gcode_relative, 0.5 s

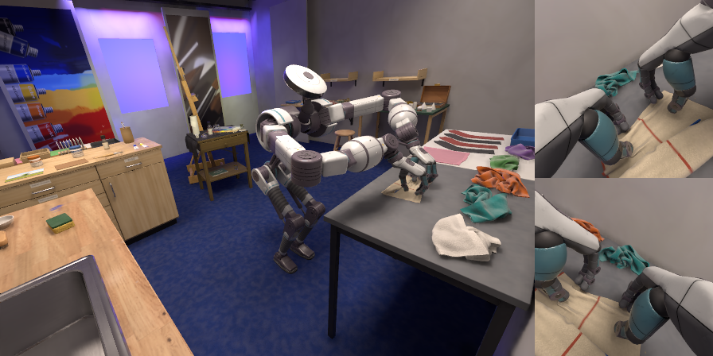R 739 82 836, 4 14 -99, 99 13 6, 28, tips 22 33 153, 30 81 155, 6 82 155. L 724 205 835, 4 -14 -99, -99 15 -6, 25, tips 22 -36 153, 30 -81 155, 6 -82 154. Base. Camera 1107 -1068 1407, -72 57 -41, 65 76 -8

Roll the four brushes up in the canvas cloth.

T1 G91 G1 X6.9 Y1.1 Z1.2 A-0.1 B-1.1 C0.0 S26.0
T1 M100 (thumb) 0.1 2.7 -0.4
T1 M100 (index) -0.1 -0.2 -0.5
T1 M100 (middle) 0.0 -0.7 0.0
T2 G91 G1 X0.0 Y1.1 Z1.5 A-0.2 B-0.9 C0.0 S26.1
